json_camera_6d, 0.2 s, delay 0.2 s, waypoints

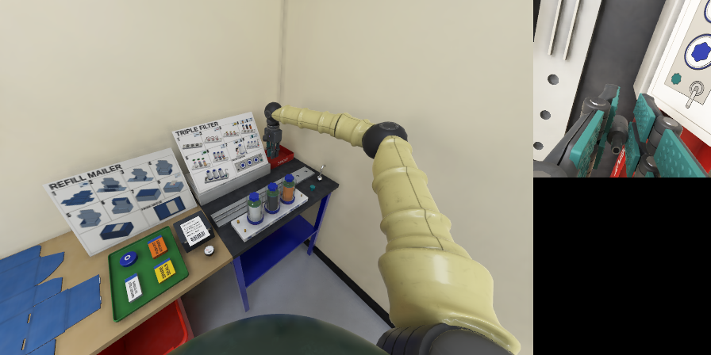R 34 -131 983, 0 77 63, -65 -48 59, 18. Base. Head -16 39. Camera 1465, 0 -78 -63
{"arm": {"position": [0.034, -0.131, 0.983], "rotation": [-0.762, 0.413, -0.498, -0.647, -0.481, 0.591], "gripper": 0.018}, "base": [0.000, 0.000, 0.000], "head": [-0.286, 0.679]}

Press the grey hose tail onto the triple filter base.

{"arm": {"position": [-0.053, -0.075, 0.876], "rotation": [-0.788, 0.387, -0.479, -0.615, -0.494, 0.614], "gripper": 0.009}, "base": [0.000, 0.000, 0.000], "head": [-0.286, 0.679]}
